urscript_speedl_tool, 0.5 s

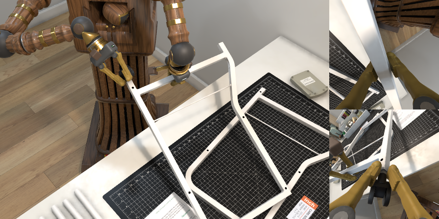R -118 856 858, 63 61 -48, -72 69 -8, 13. L 43 903 907, -9 91 40, -48 -39 78, 8. Camera 1878, 1 76 65, 100 -1 0

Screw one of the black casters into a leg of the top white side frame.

speedl(in_tool([-0.001, 0.002, 0.001, 0.16, -0.01, 0.40]), a=5) # right
rq_move(237) # right
speedl(in_tool([0.000, 0.000, 0.000, 0.00, 0.00, 0.00]), a=5) # left
rq_move(255) # left
